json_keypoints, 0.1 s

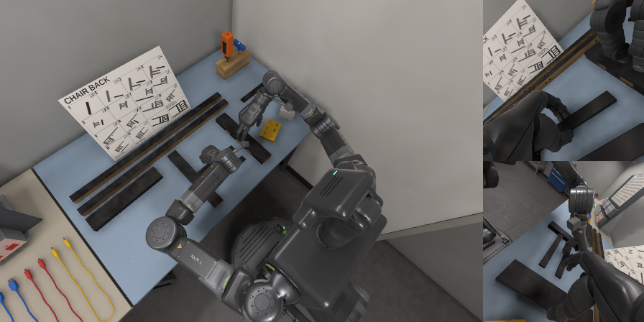R 479 -207 112, 1 1 -100, 2 100 1, 82, tips 15 -2 124, 24 95 126, 6 95 125, -10 40 66, -21 39 59. L 514 -29 19, 1 -2 -100, -100 4 -1, 21, tips 15 -27 124, 24 -63 125, 6 -63 125, -10 -43 56, -22 -42 51. Base. Camera 175 234 930, 25 -35 -90, -71 -70 7
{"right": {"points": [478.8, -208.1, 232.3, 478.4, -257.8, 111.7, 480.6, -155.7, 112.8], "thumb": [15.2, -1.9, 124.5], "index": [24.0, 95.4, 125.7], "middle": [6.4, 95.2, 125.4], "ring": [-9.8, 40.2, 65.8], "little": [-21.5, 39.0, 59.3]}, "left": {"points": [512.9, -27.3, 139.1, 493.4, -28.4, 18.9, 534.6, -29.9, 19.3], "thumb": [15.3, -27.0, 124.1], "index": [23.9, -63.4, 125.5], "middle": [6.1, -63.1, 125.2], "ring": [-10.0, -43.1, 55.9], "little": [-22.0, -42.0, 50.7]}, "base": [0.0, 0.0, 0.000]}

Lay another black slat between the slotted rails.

{"right": {"points": [478.7, -207.8, 232.3, 478.3, -257.6, 111.8, 480.5, -155.7, 112.8], "thumb": [15.3, -1.9, 124.5], "index": [24.0, 95.6, 125.6], "middle": [6.3, 94.9, 125.3], "ring": [-9.8, 40.3, 65.9], "little": [-20.7, 38.9, 59.2]}, "left": {"points": [512.8, -27.2, 139.1, 494.0, -28.4, 19.0, 533.8, -29.8, 19.3], "thumb": [15.8, -26.3, 124.1], "ring": [-10.2, -42.5, 55.8], "little": [-21.7, -42.0, 50.6]}, "base": [0.0, 0.1, 0.000]}
